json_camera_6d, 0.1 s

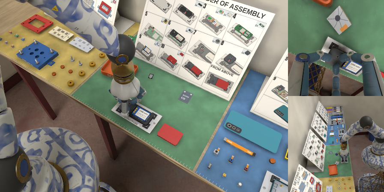R -55 33 749, 1 59 81, 83 45 -34, 21, tips 0 -21 131, 15 9 131, -15 9 131. Base. Camera 647, -1 -59 -81
{"arm": {"position": [-0.055, 0.033, 0.749], "rotation": [0.558, -0.676, 0.481, 0.830, 0.446, -0.335], "gripper": 0.021, "thumb": [0.000, -0.021, 0.131], "index": [0.015, 0.009, 0.131], "middle": [-0.015, 0.009, 0.131]}, "base": [0.000, 0.000, 0.000]}

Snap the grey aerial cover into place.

{"arm": {"position": [-0.055, 0.037, 0.755], "rotation": [0.557, -0.677, 0.481, 0.830, 0.446, -0.335], "gripper": 0.020, "thumb": [0.000, -0.019, 0.131], "index": [0.014, 0.008, 0.131], "middle": [-0.014, 0.008, 0.131]}, "base": [0.000, 0.000, 0.000]}
